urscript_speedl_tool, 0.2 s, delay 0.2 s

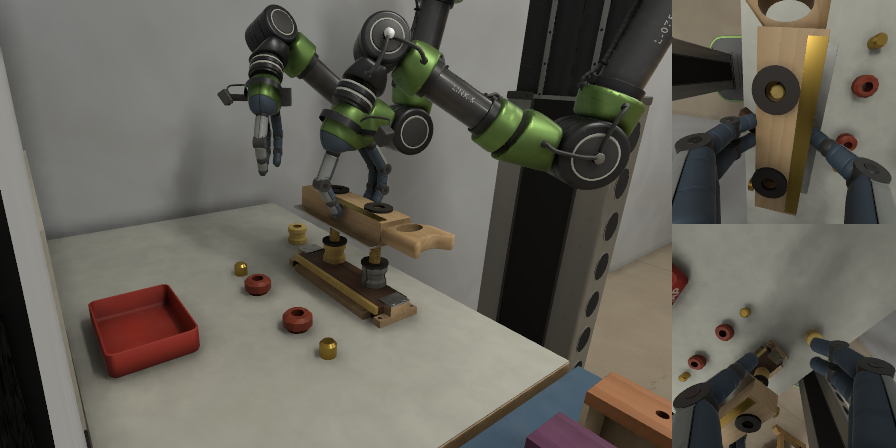R -123 168 805, 0 100 0, 5 0 100, 57, tips 0 -37 145, 12 37 146, -12 36 146. L 33 199 666, 11 99 8, -81 14 -57, 52, tips 0 34 145, 12 -36 146, -12 -36 146. Base. Camera 1203, 1 34 94, 100 -2 0

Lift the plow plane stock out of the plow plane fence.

speedl(in_tool([0.000, 0.000, 0.000, 0.00, 0.00, 0.00]), a=5) # right
rq_move(141) # right
set_thumb([0.000, 0.000, 0.000]) # right
set_index([0.000, 0.000, 0.000]) # right
set_middle([0.000, 0.000, 0.000]) # right
speedl(in_tool([-0.004, -0.006, -0.043, 0.00, 0.00, 0.00]), a=5) # left
rq_move(180) # left
set_thumb([0.000, -0.006, -0.005]) # left
set_index([0.000, 0.010, -0.005]) # left
set_middle([0.000, 0.005, -0.005]) # left
set_base([0.000, 0.000, 0.00])
